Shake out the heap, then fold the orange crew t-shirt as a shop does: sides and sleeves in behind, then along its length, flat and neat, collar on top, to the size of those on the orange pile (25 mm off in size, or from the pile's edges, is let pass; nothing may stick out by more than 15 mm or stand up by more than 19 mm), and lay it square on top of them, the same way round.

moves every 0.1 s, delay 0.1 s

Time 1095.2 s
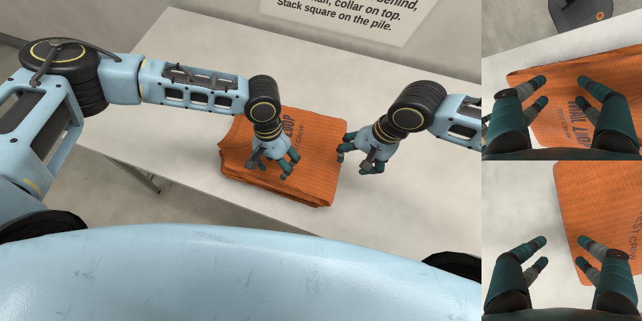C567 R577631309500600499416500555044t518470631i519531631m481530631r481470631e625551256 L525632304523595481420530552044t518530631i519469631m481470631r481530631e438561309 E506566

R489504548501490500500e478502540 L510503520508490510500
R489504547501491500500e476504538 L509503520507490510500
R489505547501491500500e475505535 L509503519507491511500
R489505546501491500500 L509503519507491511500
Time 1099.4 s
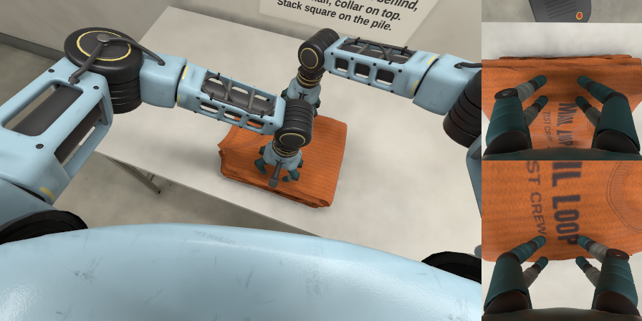C567 R544637351500600500406500535045t519469632i519530631m481531632r481470631e589558293 L526637303500600500406500535044t518530631i519470631m481469632r481530631e454559309 E506566

R462495513 L457495513i500499500e461490504
R457498515 L451499515i500499500e457490502
R456499515 L451500516
R459501513 L454502514
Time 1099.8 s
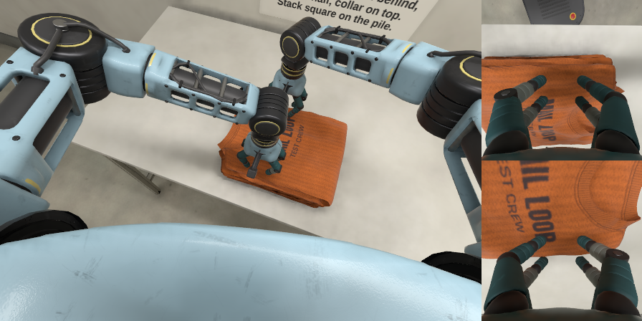C567 R532635355500600500406500535044t519470632i519530631m481531632r481470631e579557296 L513635308501600500406501535044t518530631i519470631m481470631r481530631e443555310 E506566

R471510508 L468511509
R484521503 L483521504
R495528499 L495528501
R500527498 L500527501
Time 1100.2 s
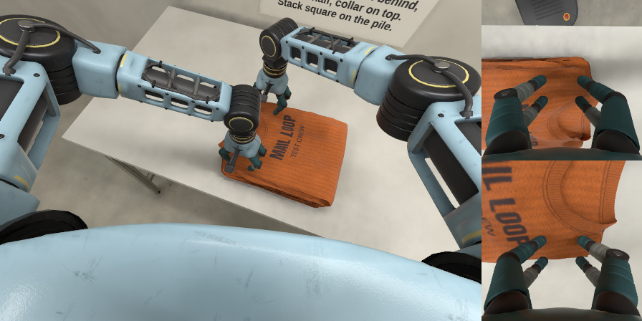C567 R524639358500600499406501535044t519470632i519530631m481531632r481470631e566560298 L503639311501600500406501535044t518530631i519470631m481470631r481530631e432555310 E506566

R501521498 L501521500
R500513498 L500513500
L500506499
R500501498 L500501499
